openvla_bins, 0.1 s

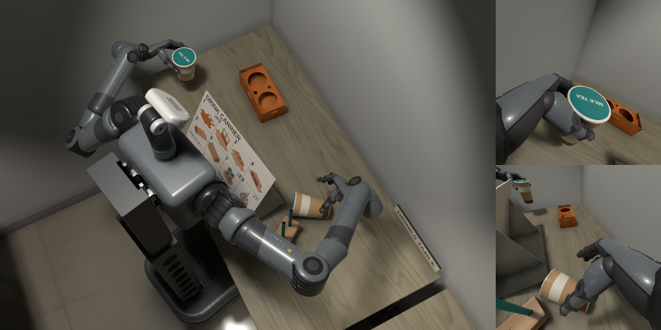R 255 99 1767, -56 39 73, 9 -85 52, 96, tips 17 -12 122, 29 103 125, 6 107 125, -18 107 121. L -249 -393 1951, 76 52 37, -38 84 -40, 74, tips 17 -1 125, 28 -93 126, 6 -89 125, -16 -88 121. Base. Camera 1792, -4 -43 -90

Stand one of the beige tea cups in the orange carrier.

128 126 130 121 138 121 255 128 128 128 128 128 128 128 128 128 128 128 128 142 125 125 128 135 139 155 128 128 128 128 128 128 128 128 128 128 128 128 128 128 128
